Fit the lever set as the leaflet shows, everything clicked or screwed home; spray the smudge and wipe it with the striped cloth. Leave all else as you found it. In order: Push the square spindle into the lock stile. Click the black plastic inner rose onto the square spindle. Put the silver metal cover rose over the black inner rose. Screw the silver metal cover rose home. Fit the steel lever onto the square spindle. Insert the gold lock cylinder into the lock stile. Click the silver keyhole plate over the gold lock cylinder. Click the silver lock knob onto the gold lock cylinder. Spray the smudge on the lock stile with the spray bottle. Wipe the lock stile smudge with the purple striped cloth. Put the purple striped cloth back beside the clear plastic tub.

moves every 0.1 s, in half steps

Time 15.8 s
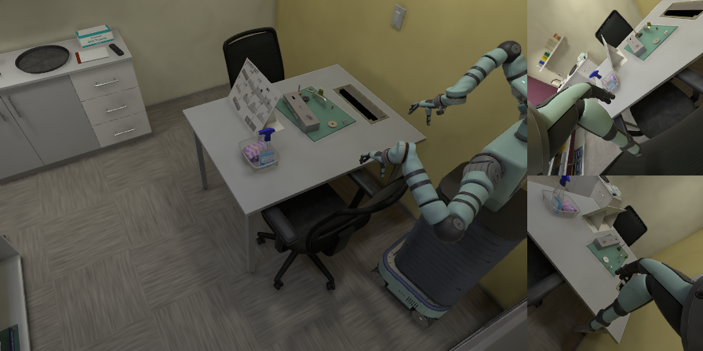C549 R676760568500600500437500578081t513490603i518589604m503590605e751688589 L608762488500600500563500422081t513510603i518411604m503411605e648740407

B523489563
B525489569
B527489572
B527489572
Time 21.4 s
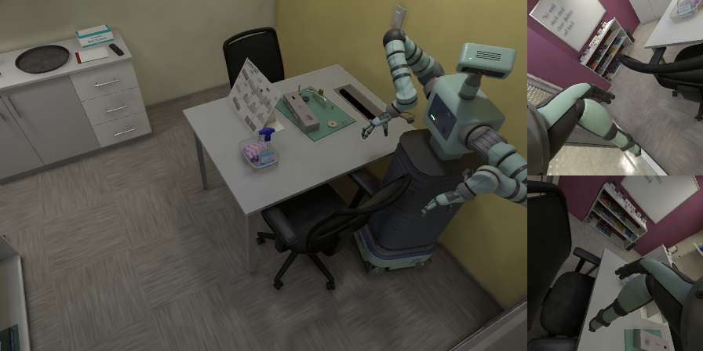C549 R621761538503600498401502487081t513490603i518589604m503590605e638689612 L656762439500600500599500516081t513510603i518411604m503411605e749740433

R496508515483522477500e494506520
R498506514479532468500e488512527
R496508515473542460500e484518538
R490506518468550453500e484522547
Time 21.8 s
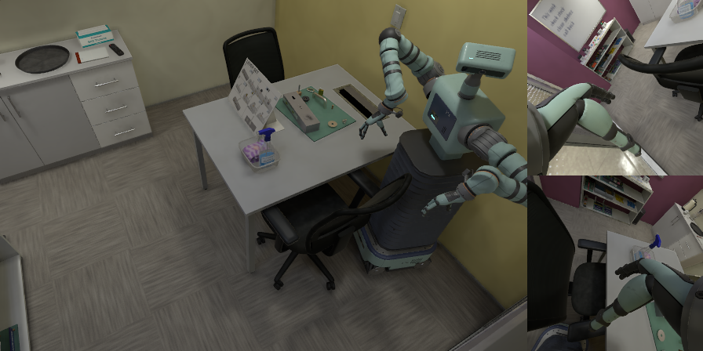C549 R620763540527593474406531513081t513490603i518589604m503590605e636691619 L656762439500600500599500516081t513510603i518411604m503411605e749740433

R485502520463558447500e485526555
R478496519456570441500e487528563
R465488520450580435500e489532569
R450480525448588429500e494536573
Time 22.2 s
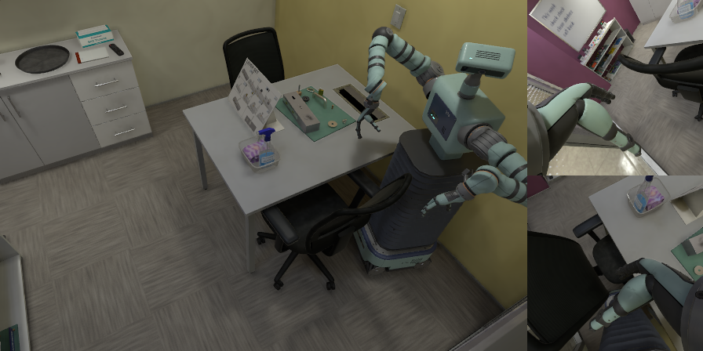C549 R615762542537564433440571535081t513490603i518589604m503590605e633697633 L656762439500600500599500516081t513510603i518411604m503411605e749740433

R429472532444598425500e500540577
R406468549440608422500e507544583
R383468575439614418500e515544586
R360468612434624414500e526544591
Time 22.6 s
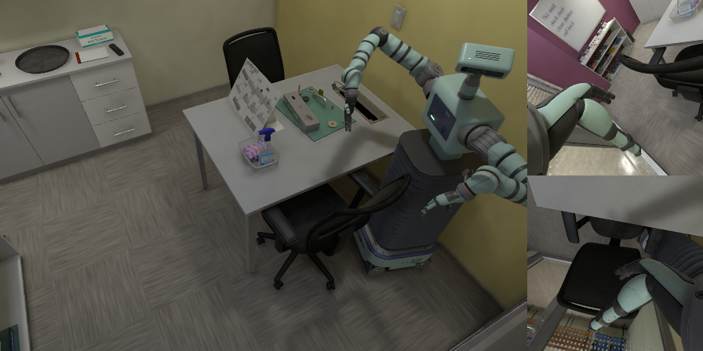C549 R592754552488514402518598512081t513490603i518589604m503590605e635706651 L656762439500600500599500516081t513510603i518411604m503411605e749741433

R343466662426636406500e540538594 L502496504
R344470716418644401500e555538596
R362482765408646404500e570536596
R395494801395644409500e581526586
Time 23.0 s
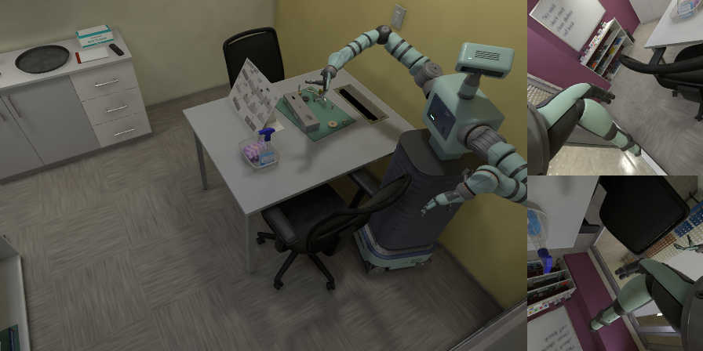C549 R555749601408510462538545419081t513490603i518589604m503590605e647715672 L656762439500600500599500516081t513510603i518411604m503411605e749741433

R421484804386642429500
R436468760396634455500
R454470717411624473500
R480482687420614479500
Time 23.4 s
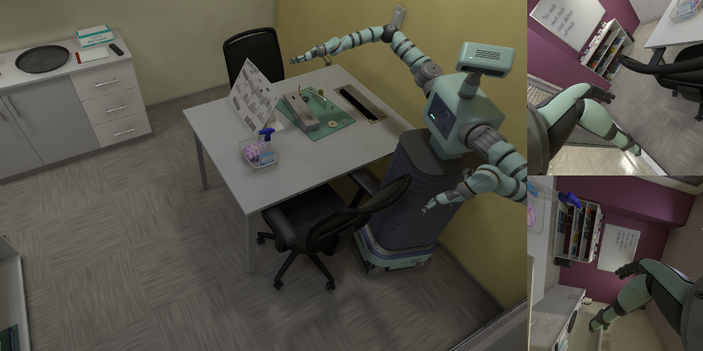C549 R541746668425553539438466429081t513490603i518589604m503590605e658718682 L656762439500600500599500516081t513510603i518411604m503411605e749740433

R511498669423608480500
R536510651426600483500
R554520629432592485500e503512507
R563524603439586486500e502514505
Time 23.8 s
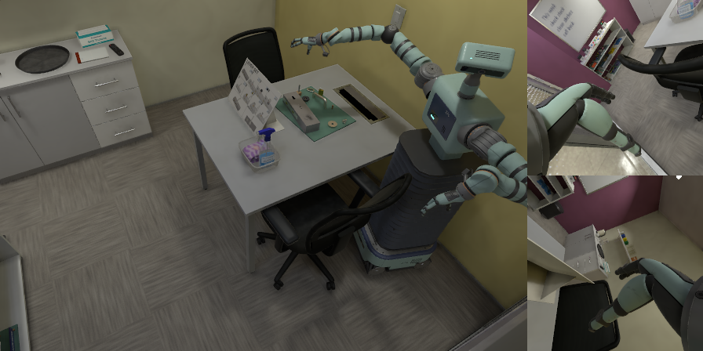C549 R551752701468586541410460514081t513490603i518589604m503590605e660720684 L656762439500600500599500516081t513510603i518411604m503411605e749740433

R567528579445576485500e502508504
R565526556450566487500e499504503
R559522539457558489500e501506502
R554516526466548487500e500504500
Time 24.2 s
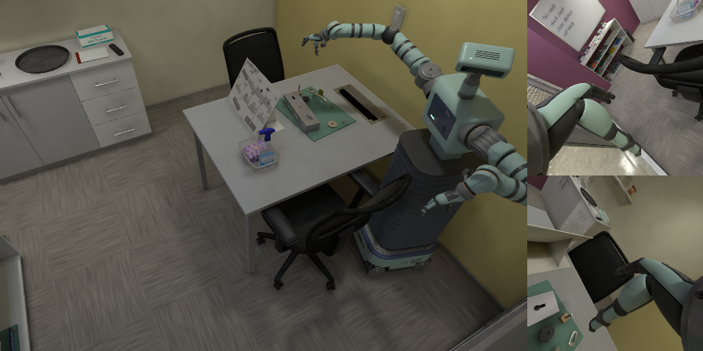C549 R565758712489598519425480563081t513490603i518589604m503590605e662721685 L656762439500600500599500516081t513510603i518411604m503411605e749740433

R547510516471538489500e498502501
R537506509476530491500e500504500
R529504506483522492500
R519502502491514495500
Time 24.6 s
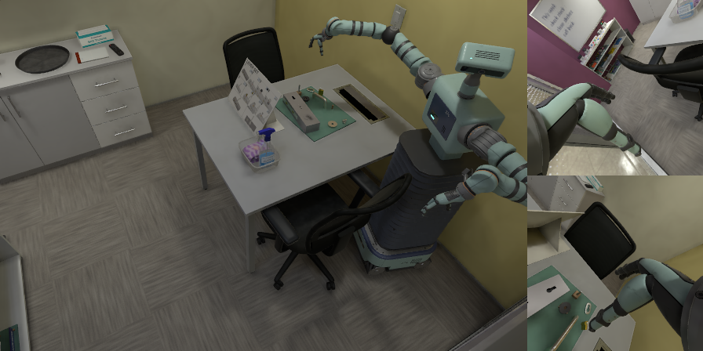C549 R574761715499600501443499582081t513490603i518589604m503590605e662722686 L656762439500600500599500516081t513510603i518411604m503411605e749740433

R509500500497506497500
hold
R502496499500500500500
hold
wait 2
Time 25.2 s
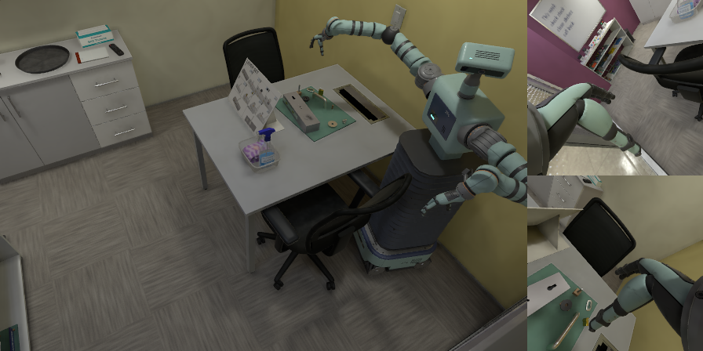C549 R575761715500600500444500583081t513490603i518589604m503590605e662722685 L656762439500600500599500516081t513510603i518411604m503411605e749740433

hold
R503494501
R504494500
hold
hold
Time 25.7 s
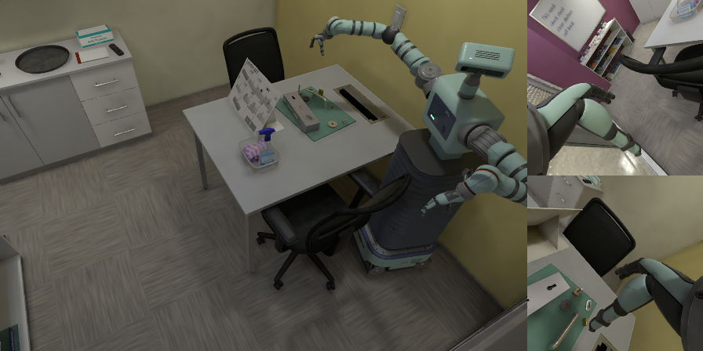C549 R575761715500600500444500583081t513490603i518589604m503590605e662721686 L656762439500600500599500516081t513510603i518411604m503411605e749740433

hold
R500502500 L502502499
R500512500e496522502 L502512499e497516499
R502524499e497538503 L500524500e496530500
R502534499e497546503 L500534500e496542500
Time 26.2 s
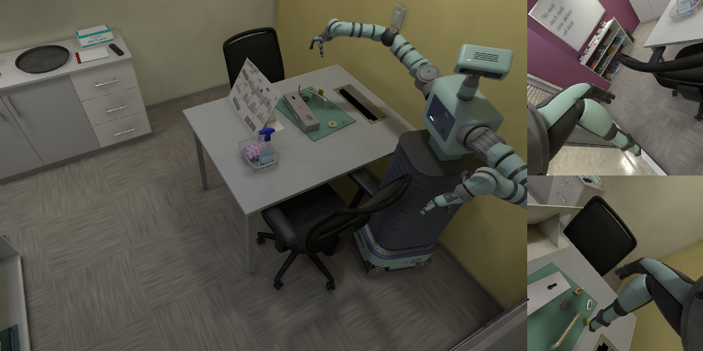C549 R575763715500600500444500583081t513490603i518589604m503590605e662726686 L656764439500600500599500516081t513510603i518411604m503411605e748744433

R500540500500500500500e498550505 L500540500e495550502
R500546500e498550505 L502546499500500500500e496552502
R502548499e500544504 L502548499e498548501
R504538500500500500500e499538503 L503540501e496542502
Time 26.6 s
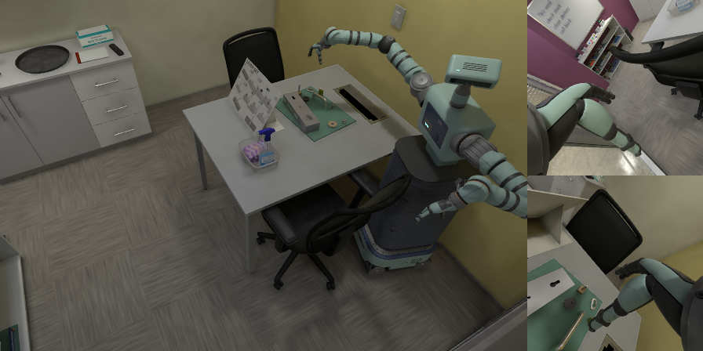C549 R574776715501600500444500583081t513490603i518589604m503590605e662736687 L655776439500600500599500516081t513510603i518411604m503411605e748755434

R504536500e498540501 L504538500502500499500e496544502
R502540499e496544502 L502540499e495548502
R500542500e496544502 L500542500e495550502
R501542502e496542502 L502542499e495550502
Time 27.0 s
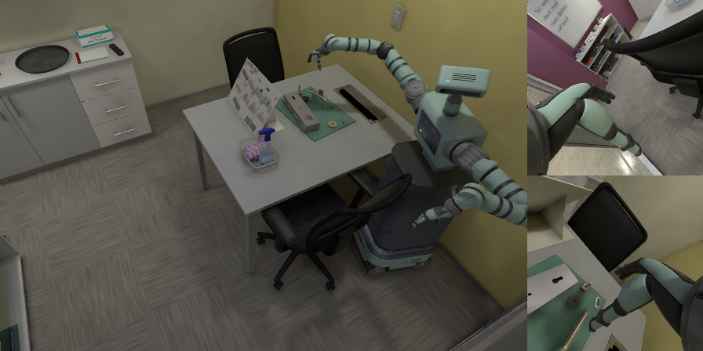C549 R574784715501600500444500583081t513490603i518589604m503590605e662746688 L655785439501600501599499516081t513510603i518411604m503411605e747766434

R503536501500500500500e498538501 L502538499e496544502
R504532500e498536501 L503534501500500500500e497540503
R504534500e497536499 L504536500e495542504
R502542499e497538499 L502540499e495548504
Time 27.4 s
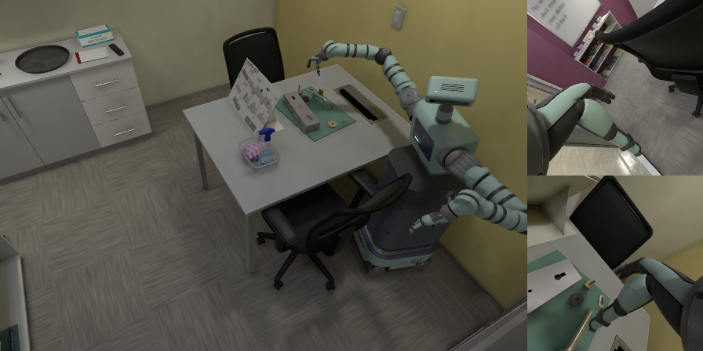C549 R574794715501600500444500583081t513490603i518589604m503590605e662754688 L655795439501600500599499516081t513510603i518411604m503411605e747776436

R500540500e497538499 L500540500e495546504
R503536501e497534497 L502538499e496542506
R504536500e498532496 L504538498e496544506
R504538500e498532495 L504538500e496544506
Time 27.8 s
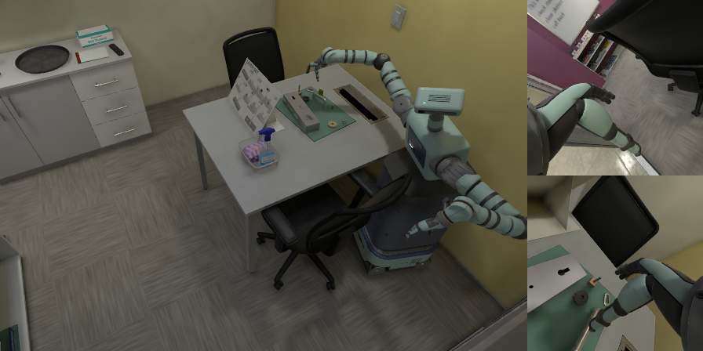C549 R574804715501600500444500583081t513490603i518589604m503590605e662761687 L655805439501600500599499516081t513510603i518411604m503411605e746787437

R502534499e497530493 L503538501e499540507
R504532498e496526491 L503536501e500538509
R504530500e499522487 L504532500e501536511
R504522500e498522486 L504524500e499532512
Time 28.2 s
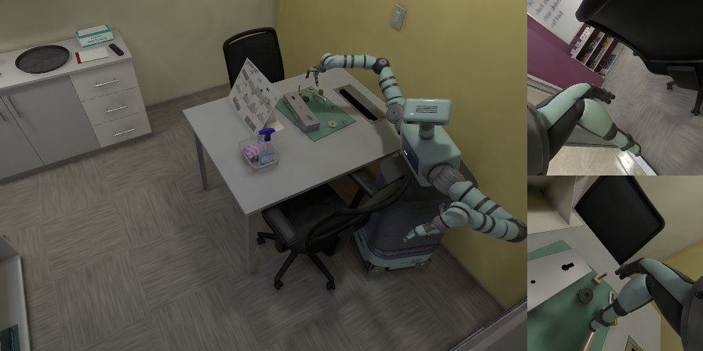C549 R574811715501600500444500583081t513490603i518589604m503590605e662767685 L655812439501600500599499516081t513510603i518411604m503411605e747795439

R504510500e499512487 L504514500501500502500e500518509
R504500500499500503500e500500491 L504502500499500503500e503502507
R507494501 Le503492503
hold
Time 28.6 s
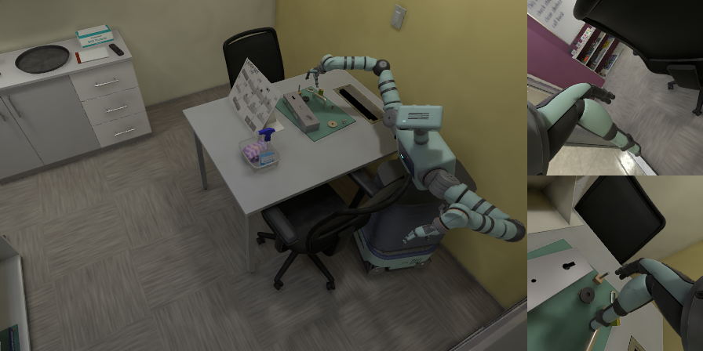C549 R575813715500600500444500583081t513490603i518589604m503590605e663767683 L656814439499600500599501516081t513510603i518411604m503411605e748798441

hold
hold
hold
Rm500498500
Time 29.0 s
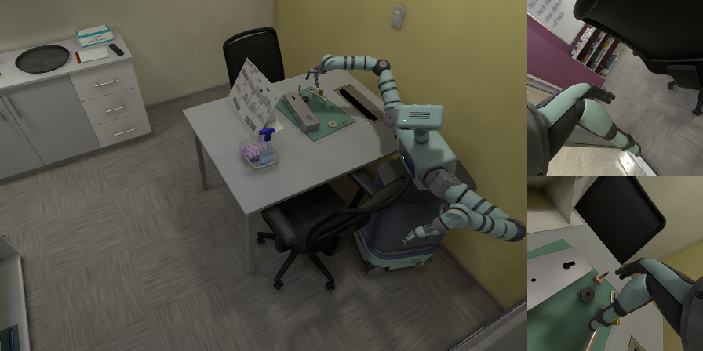C549 R575814715500600500444500583081t513490603i518589604m503590605e662767683 L656815439500600500599500516081t513510603i518411604m503411605e748797441

Ri498500500m500483498
Ri496500500m500460486
Ri496500500m501452466
Ri497500500m502465461
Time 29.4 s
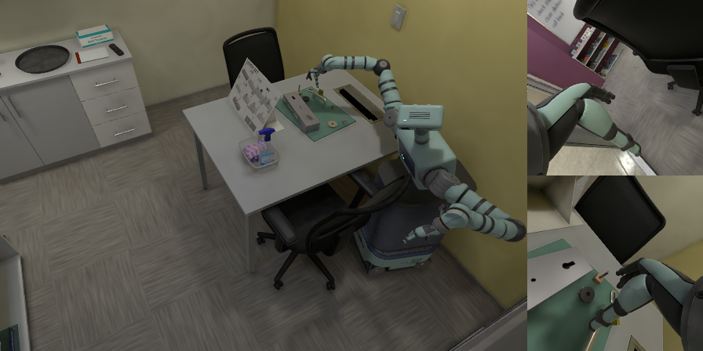C549 R575814715500600500444500583068t513490603i515589604m504552592e662767683 L656815439500600500599500516081t513510603i518411604m503411605e748797441

Rm502485470
hold
hold
R493512523496504506500t500501500i500499500
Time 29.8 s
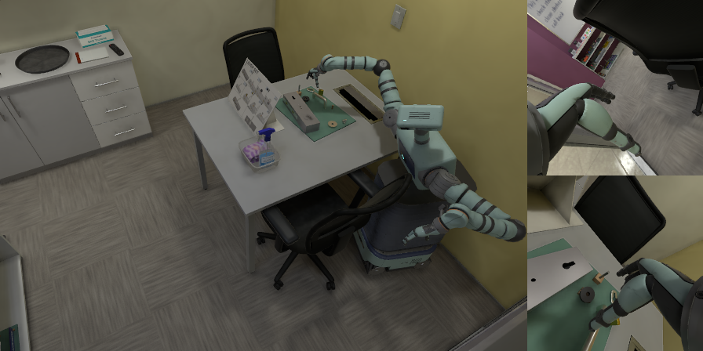C549 R575814715500600500444500583061t513490603i513589604m505537563e662767683 L656815439500600500599500516081t513510603i518411604m503411605e748797441

R483528550492510510500t500506501i500494501
R475538566490514516500t500512501i500489501
R472544574490516518500t500515501i500485501
R474542569492514517500t500513500i500486500
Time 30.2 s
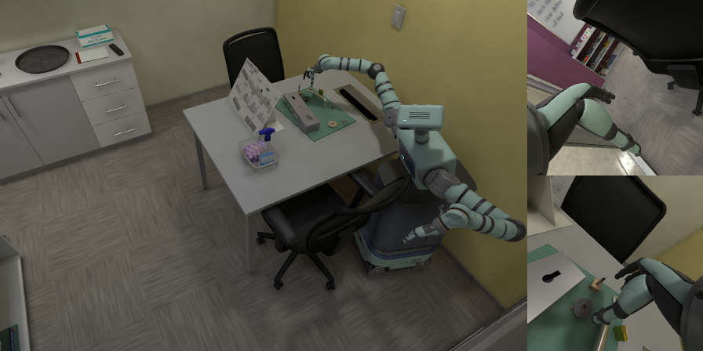C549 R569822728489599493453501588045t513500605i513578605m506537563e656776685 L656815439500600500599500516081t513510603i518411604m503411605e748797441

R476534559494512516500t500512500i500487500
R483526545496510515500t500513500i500488500
R488518532496508511500t500513500i500488500
R495508518498506505500t500503500i500497500
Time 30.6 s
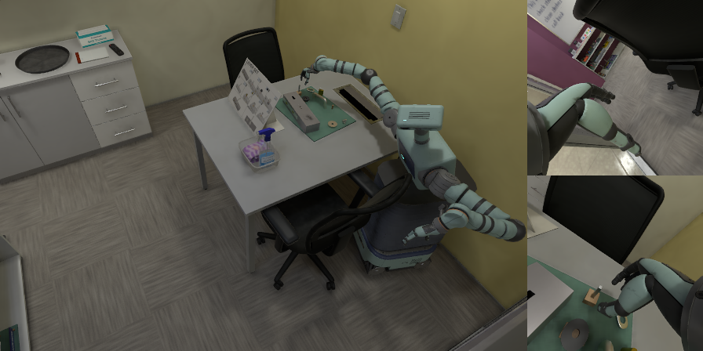C549 R565828739479597489459501591022t513515605i513562605m506537563e649785686 L656815439500600500599500516081t513510603i518411604m503411605e748797441

Rt501514497i501486497m500500498
Rt500501500i500497500m500499500
Rt499503500i499498500
Rt500506499i500495499m499500500
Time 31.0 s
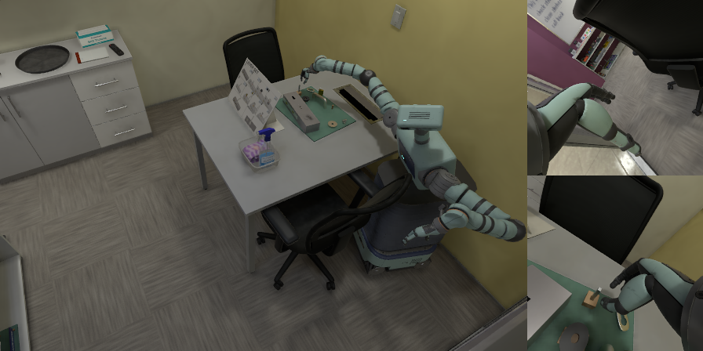C549 R564829739478597489460501592013t513521604i513556605m506536562e649786686 L656815439500600500599500516081t513510603i518411604m503411605e748797441

Rt502521494i503480493m500500498
Rt500503500i500498500m500501500
Rt499494502i498508502m500500501
R500498500
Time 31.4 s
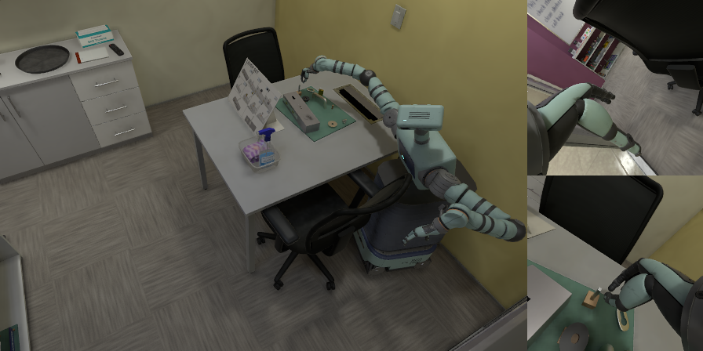C549 R564829739478597489460501592002t513528603i514550604m505537562e649786686 L656815439500600500599500516081t513510603i518411604m503411605e748797441

R489512505501500502500
R480528509503500501500t500497500
R483536506i500501500 L502498499
R489532501
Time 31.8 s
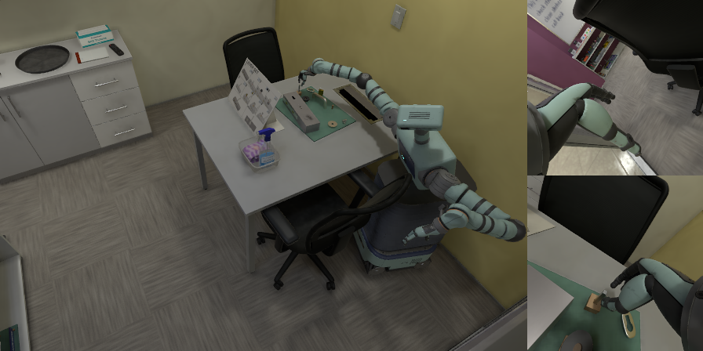C549 R561834741478597490460500592012t512522605i512557605m505537562e644792686 L656815439500600500599500516081t513510603i518411604m503411605e748797441

R495524498501500502500
R499516498
R501508497
hold
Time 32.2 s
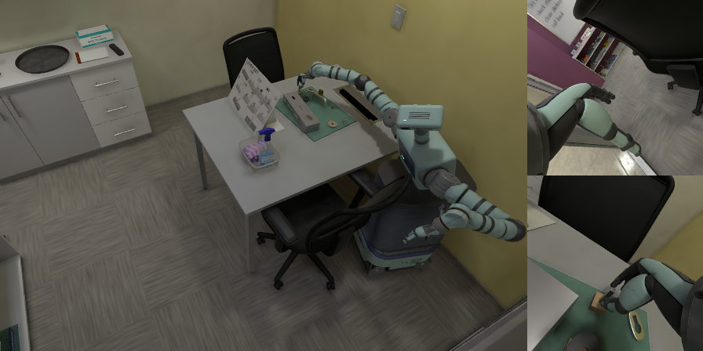C549 R560839741477597491460500592013t513521604i513557605m505537562e644794685 L656815439500600500599500516081t513510603i518411604m503411605e748797441

R502498499
Rt500503500i500498500
Rt500505500i500496500
hold
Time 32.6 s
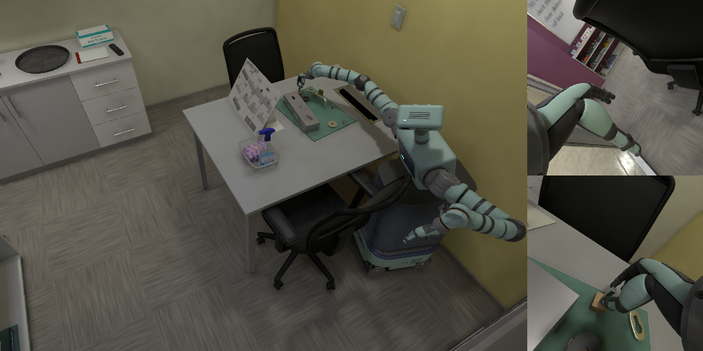C549 R560840741477597491460500592009t513524604i513555605m505537562e643794685 L656815439500600500599500516081t513510603i518411604m503411605e748797441

Rt500504500i500496500
Rt500504500i500496500
Ri500496500
Rt500504500i501496500
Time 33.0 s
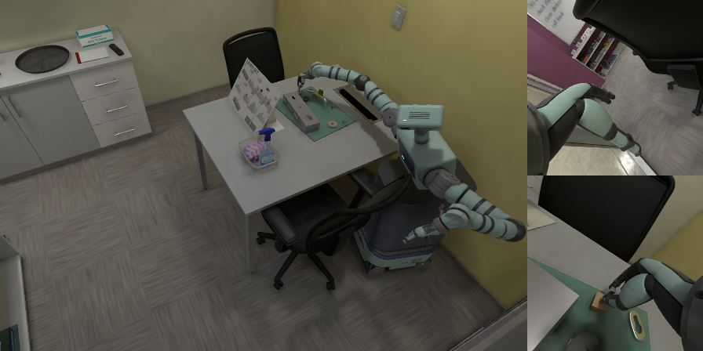C549 R560840741477597491460500592002t513528604i513550605m505537562e643794685 L656815439500600500599500516081t513510603i518411604m503411605e748797441

Rt500504500i501496500
Rt500504500i501496500
R502496499t500501500i500498500
Rt500503499i500496499m500500499
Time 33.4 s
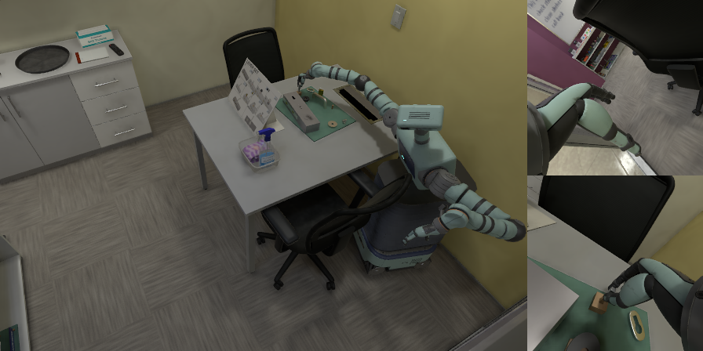C549 R559839741477597491460500592000t513530605i514548606m505537562e643794685 L656815439500600500599500516081t513510603i518411604m503411605e748797441

Rt501506497i501494497m500500497
Rt501506498
Rt501508498i501493498m500500497
Rm500500497
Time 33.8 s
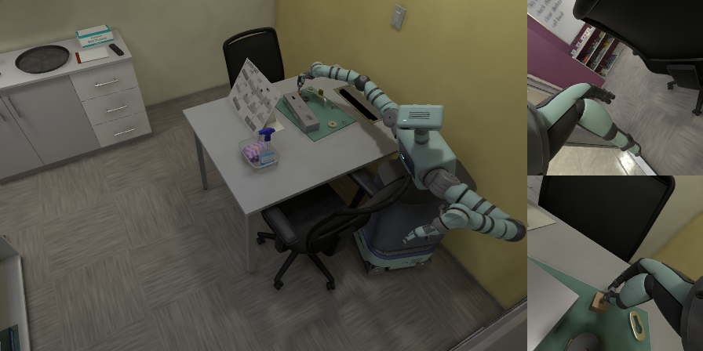C549 R559840741477597491460500592000t513531604i514548605m505537559e643794685 L656815439500600500599500516081t513510603i518411604m503411605e748797441

hold
Rm500500497
R502492499
R502466499
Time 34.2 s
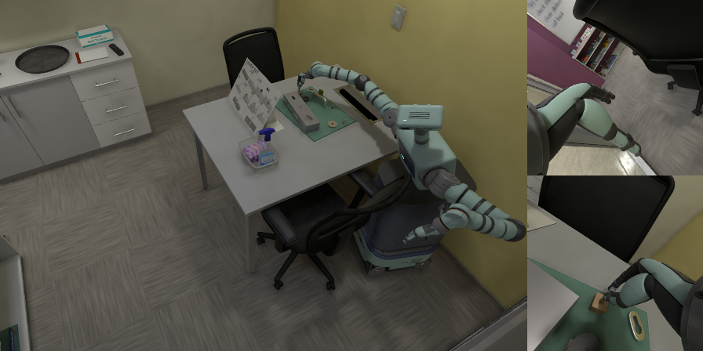C549 R559839741477597491460500592000t513531604i513548606m505537556e643794685 L656815439500600500599500516081t513510603i518411604m503411605e748797441

R504438494t500507498m500500498
R503426468
R501428440
R500440419
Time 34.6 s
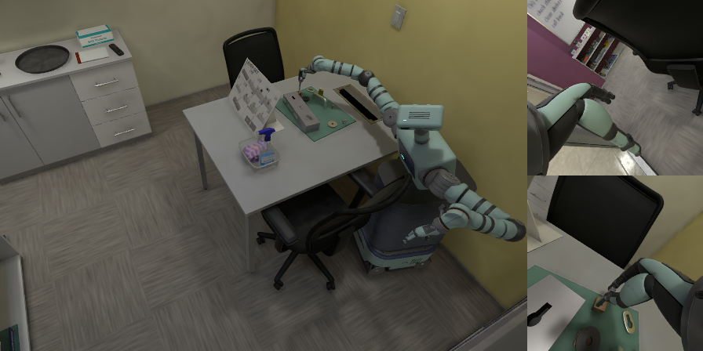C549 R559825734477597491460499592000t513531605i513548606m505537555e647786686 L656815439500600500599500516081t513510603i518411604m503411605e748797441

R500454408500502500500
R499464402
R498470400
R498476400
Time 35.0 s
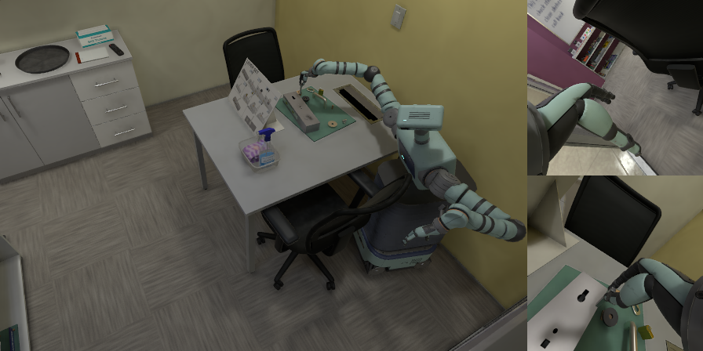C549 R558817713477597492461499592000t512531605i513548606m505537555e653779686 L656815439500600500599500516081t513510603i518411604m503411605e748797441

R498482400497502499500
R498494409
R498506424500500500500
R499518450500500500500
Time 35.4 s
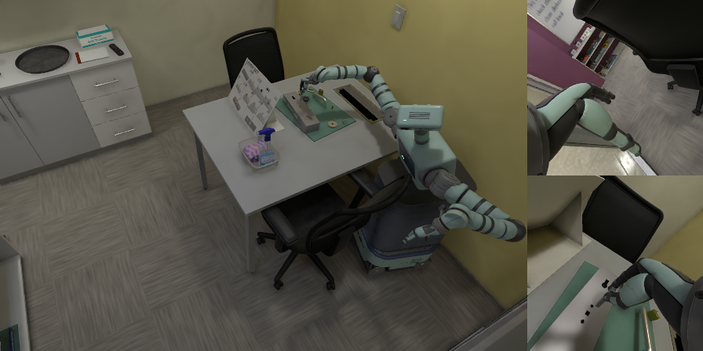C549 R558816693477597492463498593000t512531605i513548606m505537555e652780685 L656815439500600500599500516081t513510603i518411604m503411605e748797441

R502526475
R502518490
hold
hold
